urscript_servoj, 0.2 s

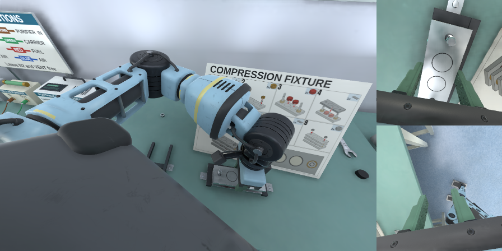R joints 127 85 -83 134 101 -101 -69, 340 -371 171, 1 -1 -100, -87 -49 -1, 41. L joints 113 20 -94 113 -97 87 33, 400 29 42, 0 0 -100, 87 48 0, 56. Torso joints 391. Base. Head 39 50. Camera 180 48 471, 50 40 -76, 62 -78 0
servoj([2.2247, 1.4900, -1.4540, 2.3453, 1.7635, -1.7586, -1.2057]) # right
rq_move(159) # right
servoj([1.9713, 0.3465, -1.6407, 1.9738, -1.6903, 1.5107, 0.5693]) # left
rq_move(126) # left
set_torso([0.391])
set_base([0.000, 0.000, 0.0000])
set_head([0.6737, 0.8687])

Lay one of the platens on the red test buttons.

servoj([1.9676, 0.3459, -1.6436, 1.9722, -1.6951, 1.5086, 0.5689]) # left
rq_move(149) # left
set_base([0.000, 0.000, 0.0003])
